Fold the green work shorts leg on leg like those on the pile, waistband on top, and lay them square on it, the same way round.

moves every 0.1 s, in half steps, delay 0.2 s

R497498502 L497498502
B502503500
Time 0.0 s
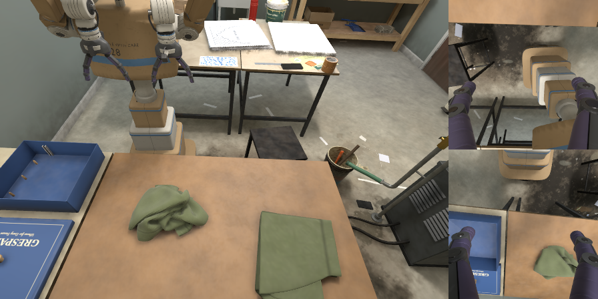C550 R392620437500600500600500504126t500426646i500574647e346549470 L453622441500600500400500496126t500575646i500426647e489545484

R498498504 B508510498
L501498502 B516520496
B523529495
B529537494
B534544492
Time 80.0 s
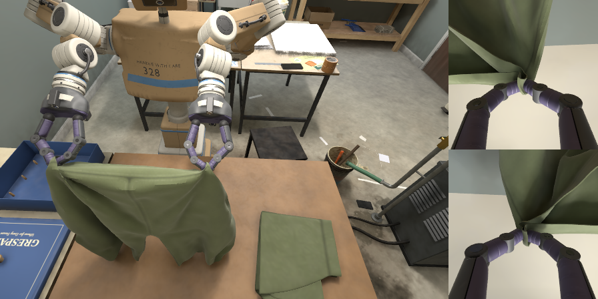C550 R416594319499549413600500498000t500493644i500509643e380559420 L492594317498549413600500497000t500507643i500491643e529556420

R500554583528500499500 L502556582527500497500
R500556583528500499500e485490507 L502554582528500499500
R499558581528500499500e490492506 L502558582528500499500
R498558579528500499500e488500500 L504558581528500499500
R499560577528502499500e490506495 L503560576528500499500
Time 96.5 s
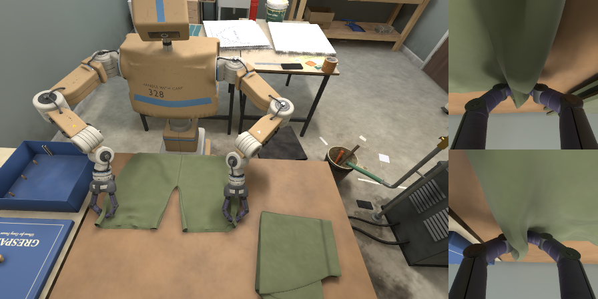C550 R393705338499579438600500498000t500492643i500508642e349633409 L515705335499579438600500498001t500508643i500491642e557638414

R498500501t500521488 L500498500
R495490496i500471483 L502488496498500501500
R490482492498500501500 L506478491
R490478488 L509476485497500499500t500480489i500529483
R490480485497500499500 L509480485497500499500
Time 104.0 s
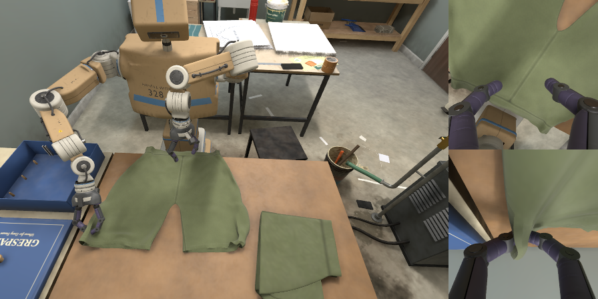C550 R388700321509571430600496509000t500492644i500508643e346632409 L465669385500599489417494445058t500537646i500463647e515584414

R499498503500498500500 L472506527505534497500
L473508529505534497500i500499500
R501496502499498498500 L472508527503532498500
L472508527504532500500
R502496503 L471510528504534500500
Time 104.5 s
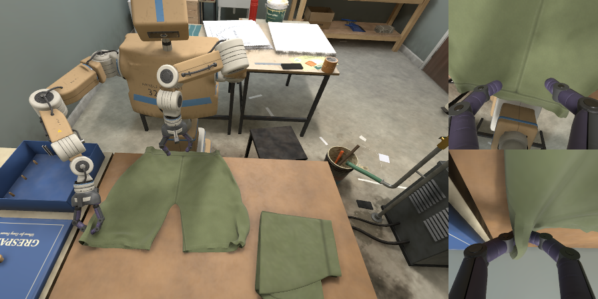C550 R388701321510571431599496511000t500492644i500508643e346632410 L457672392500600493404499473058t500537646i500463647e507584415

R502496503500498500500 L471510528504534500500
L472512527504532500500
L471514525504534500500
L473514524502534499500
R501496502499498498500 L471516525503534501500
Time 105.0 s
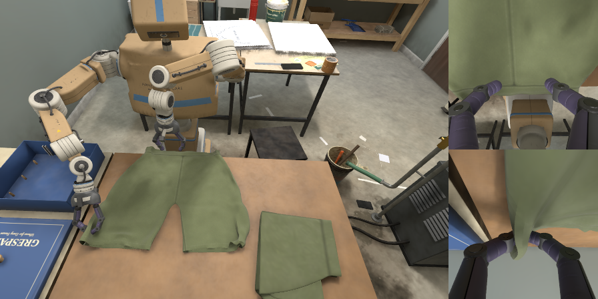C550 R388700321512571431599495512000t500492644i500508643e345632410 L449675398500600497400500503058t500537646i500463647e500585415

L469518526503534501500
L474516523503530501500
R502496503498498501500 L485508514503518501500
L495502508
R501496502
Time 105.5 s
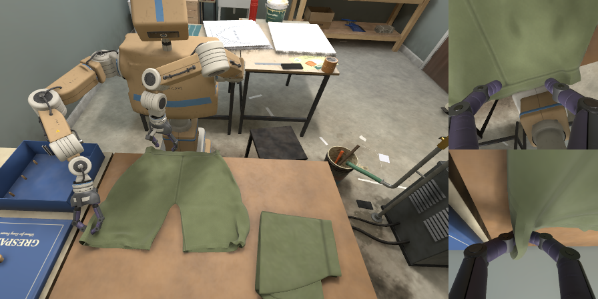C550 R388700321513571430599495513000t500492644i500508643e344632410 L441680404500600500405500532058t500538646i500463647e492587416

L504498502498500501500
hold
hold
L501498502500500500500
hold
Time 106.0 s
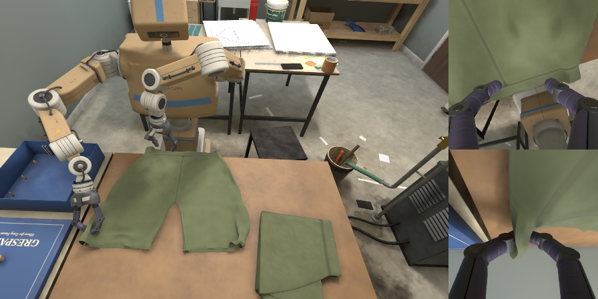C550 R388700321513570430599495514000t500492644i500508643e344632410 L441680404500600500405500533058t500538646i500463647e492588416

hold
R504496502
hold
hold
hold
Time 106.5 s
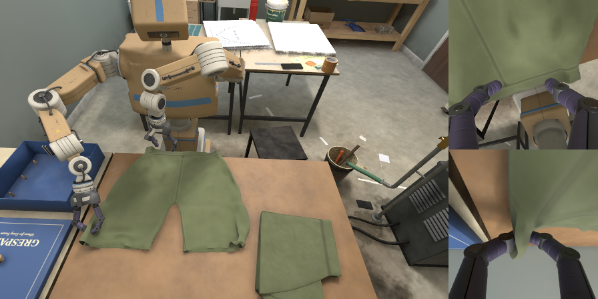C550 R388700321513570430599495514000t500492644i500508643e344632410 L441680404500600500406500533058t500538646i500463647e492588416

hold
Le502522485
Le504538473
R501496502 Le503546472
Le500540478
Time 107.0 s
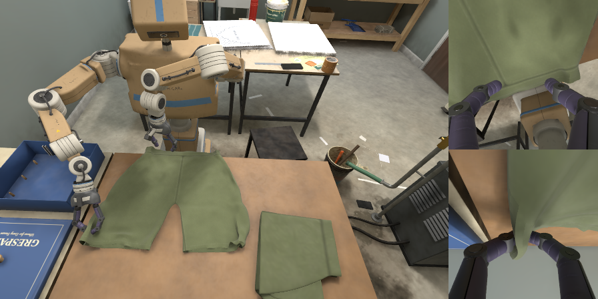C550 R388700321513570430599495514000t500492644i500508643e345632410 L441680404500600500405500533058t500538646i500463647e493591414

hold
hold
hold
hold
B500499501
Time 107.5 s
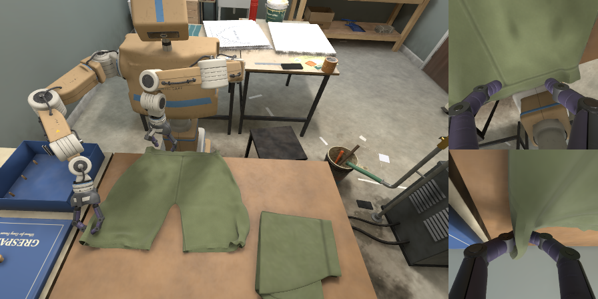C550 R388700321513570430599495514000t500492644i500508643e344632410 L441680404500600500406500533058t500538646i500463647e493596411

R504496502 B500498501
R504496502500502500500 B499496502
R506496501 B498495503
R507496503500502500500 L502496503 B498494504
R507496503 B498493504
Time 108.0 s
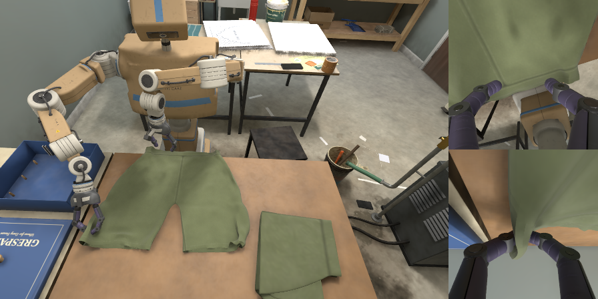C550 R388700321513571430599495513000t500492644i500508643e344632410 L440680404500600500405500532058t500538646i500463647e492596411

R507498500500502500500 B498491505
R507498500 B498490506
R510496501500502500500 B497489507
R511496502500504500500 B497488507
R513494501 B497487508
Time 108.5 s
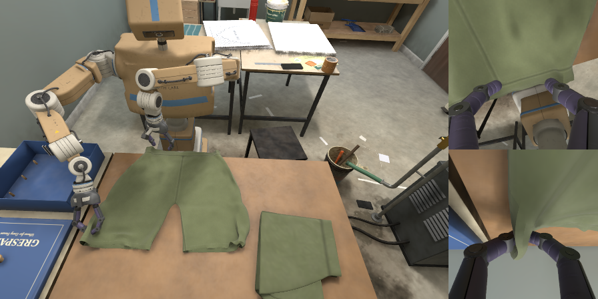C550 R388700320513571430599495514000t500492644i500508643e343633409 L437680406500600500405500531058t500538646i500463647e490596413

R510496501500504500500 B497486508
R512496500 B496485508
R510496501498504501500 B496485509
R513496501498504501500 B496484509
R514496500500504500500 B496484509
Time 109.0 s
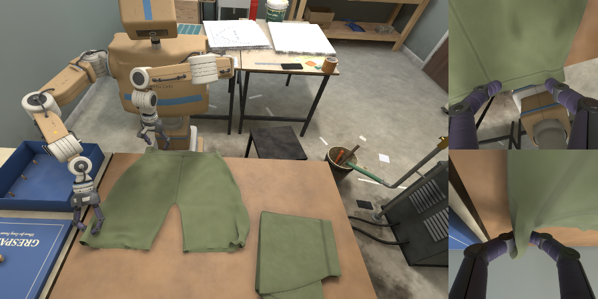C550 R388700320513571431599495514000t500492644i500508643e341633407 L433680407500600500404500528058t500538646i500463647e485596416

R513496501500504500500 B496484510
R513496501500504500500 B496483510
R513498501501504502500 B496483510
R513498501500504500500 B496483510
R514496500500504500500 B496483510
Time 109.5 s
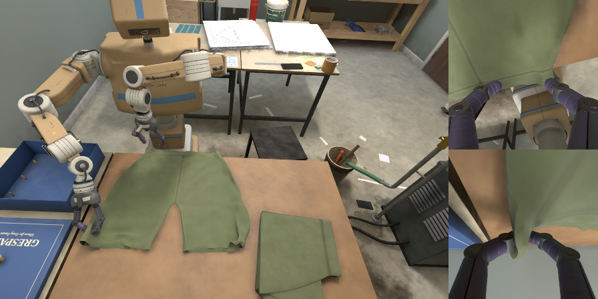C550 R388700321513571431599495513000t500492644i500508643e339633404 L426680410500600500403500524058t500538646i500463647e477596421

R514496500498504501500 B496484509
R513496501498504501500 B496484509
R513496501500504500500 B496484509
R512496500 B496485509
R512496500500504500500 B496485509
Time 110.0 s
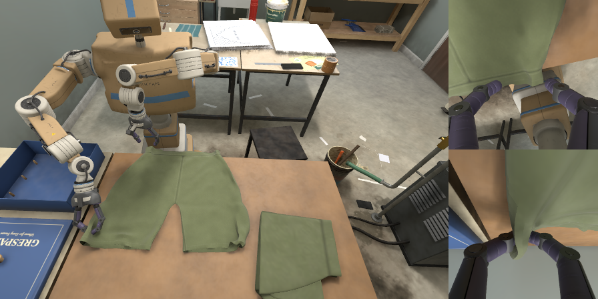C550 R389700320513571430599495513000t500492644i500508643e337634402 L420680411500600500402500521058t500538646i500463647e471596424

R511496502 B496486508
R511496502 B497487508
R508496502500502500500 B497487507
R508498502500504500500 B497488507
R507498503 B497490506
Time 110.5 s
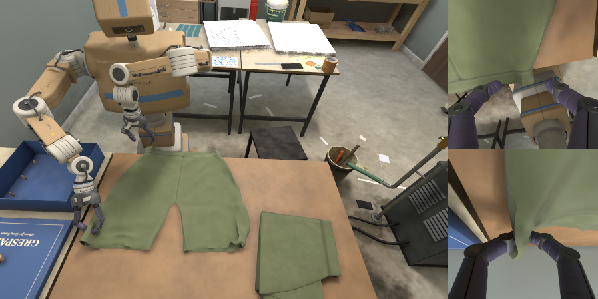C550 R389700320514571431599495514000t500492644i500508643e336634401 L415680412500600500402500518058t500538646i500463647e466596427

R508496502498502501500 B498491505
R507496500 B498492504
R506496501500502500500 B498493504
R505496504t500522488 B499495503
B499496503
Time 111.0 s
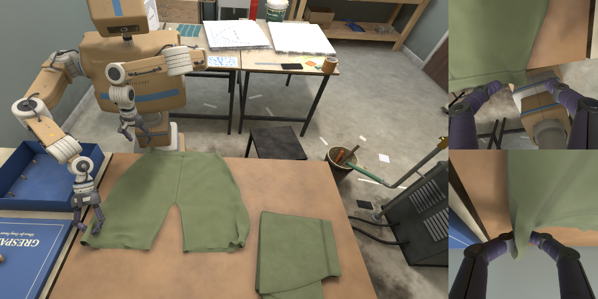C550 R388700320513570430599495514000t500492644i500508643e335635400 L412680413500600500401500516058t500538646i500463647e462596428

hold
Rt500522487i500470482
hold
hold
R501496502
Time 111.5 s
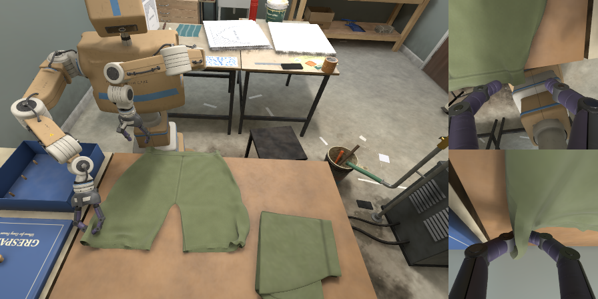C550 R389700321514571430599495514000t500492644i500508643e335635400 L411680413500600500401500515058t500538646i500463647e461596429

hold
hold
hold
L501518502i500501500e496506498
L503540501t500499500i500502500e497512495
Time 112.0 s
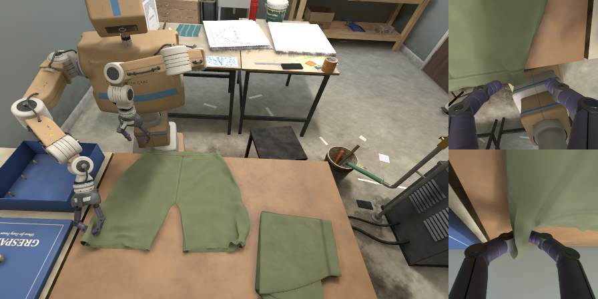C550 R389700320514571430599495514000t500492644i500508643e335635400 L411680413500600500401500515058t500538646i500463647e461596429

L506558501t500495499i500507499e495526489
L506562501500502500500t500499500i500501500
L504560500t500499500
L504552500t500501500i500498500
L503536501
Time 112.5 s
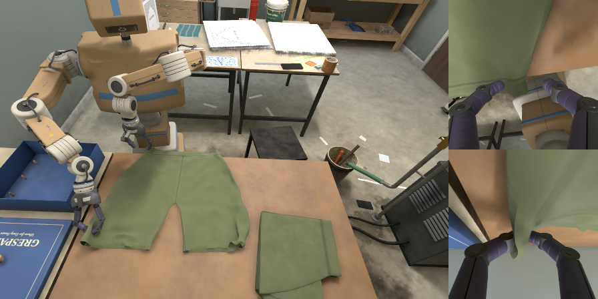C550 R389700320514571430599495514000t500492644i500508643e335635400 L412695413500600500401500516053t500535646i500466646e459603426

L501524502
L501520502i500501500
L502524503
L502524503
L501518502
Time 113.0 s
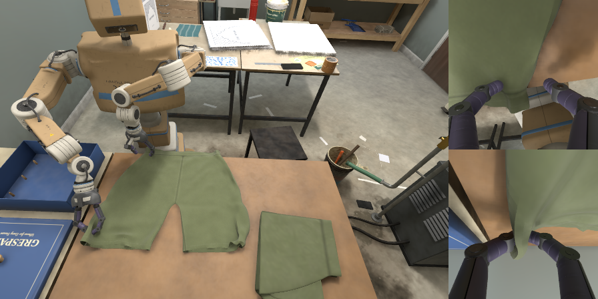C550 R389700320514571430599495514000t500492644i500508643e335634400 L412702413500600500401500516054t500536646i500465646e459607425

L499510503
hold
Lt500495500i500504501
hold
Lt500495500
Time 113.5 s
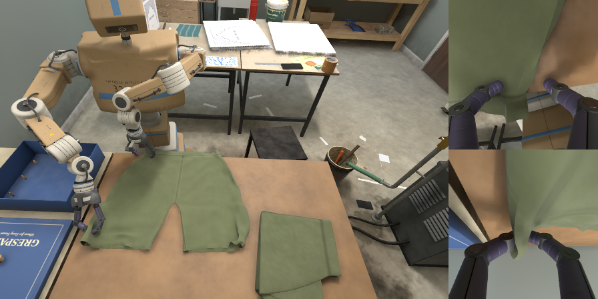C550 R389700320514571430599495514000t500492644i500508643e335634400 L412705413501600500401501516054t500535646i500465646e458610425

Lt500495500i500504500
Li500505500
Lt500500501i500501500
Lt500494499i500511499
Lt500499500i500504501
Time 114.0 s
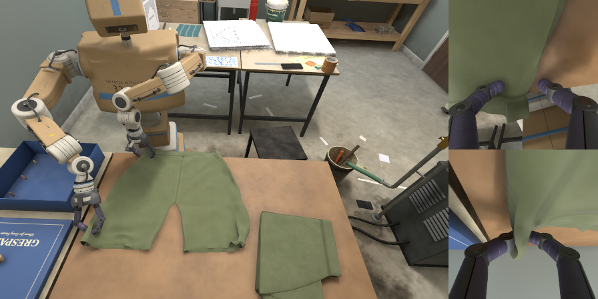C550 R389700320514571430599495514000t500492644i500508643e335635400 L412705413501600500401501516044t500528646i500467646e458610425

Li500504501
Lt500499500
Lt500492498i500510498
Lt500487496i500518496
Lt500497501i500508501
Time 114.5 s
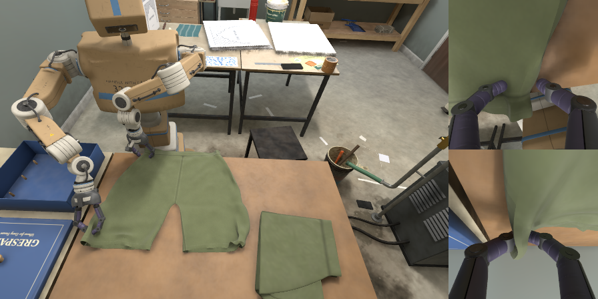C550 R389700320514571430599495514000t500492644i500508643e335635400 L412705413501600500401501516038t500525646i500471646e458610425

Lt500500502i500506502
Lt500501502i500500502
Li500502502
Lt500494498i500507498
Lt500485494i500521492
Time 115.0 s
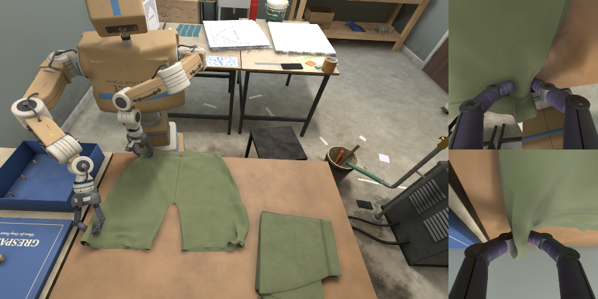C550 R389700320514571430599495514000t500492644i500508643e335634400 L412705413501600500401501516021t500518646i500481645e458610425

Lt500477489i500533483
Lt500479489i500532482
Lt500481490
hold
Lt500481490i500528484
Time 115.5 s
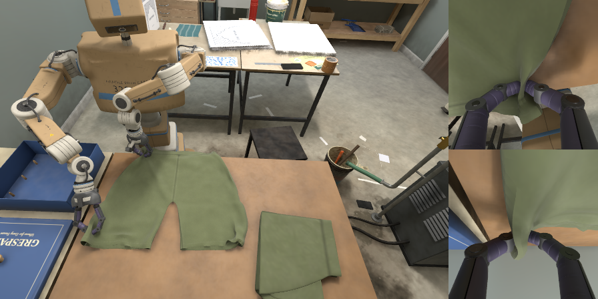C550 R389700320514571430599495514000t500492644i500508643e335635400 L412706413500600500401500516000t500508642i500492642e458610424

hold
Li500529483
Lt500480489
hold
R505488504 L504494502500502500500
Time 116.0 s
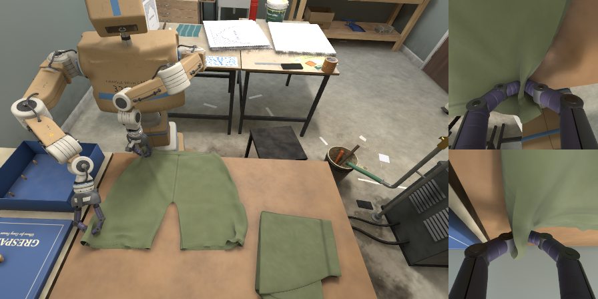C550 R389700320514571430599495514000t500492644i500508643e335634400 L412706413500600500401500516000t500508643i500492643e458610424

R511474507498498497500 L508484502500504500500i500530482
R519458512498496494500 L513474501500506500500
R523446514499494491500 L515464502500506500500
R527438513498494489500 L517458501500508500500t500479488
R529434515496494490500 L520454502500510500500
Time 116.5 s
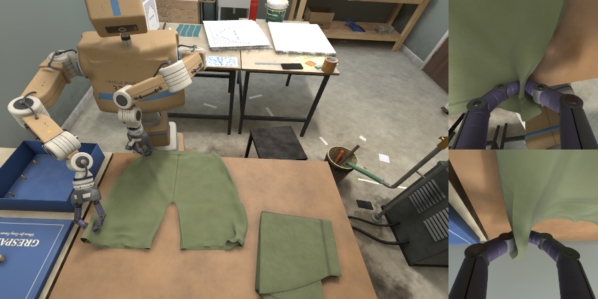C550 R392693322518569430598491516000t500492644i500508643e333631400 L414701412500600500402500520000t500508643i500492643e461607425

R530432514496494490500 L520454502500510500500
R530436514498494489500 L520458502500508500500
R525442513498494489500 L516462499500508500500
R522450512497494492500 L514468500502508499500
R514466508 L510478501
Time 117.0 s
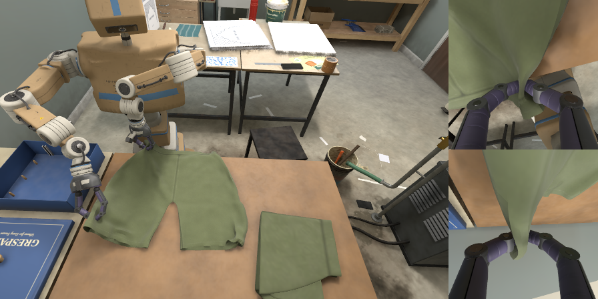C550 R399678325527566430596483521000t500492644i500508643e331626400 L418691412500600499404500527000t500508643i500492643e465600427

R508482505499498498500
hold
hold
hold
hold
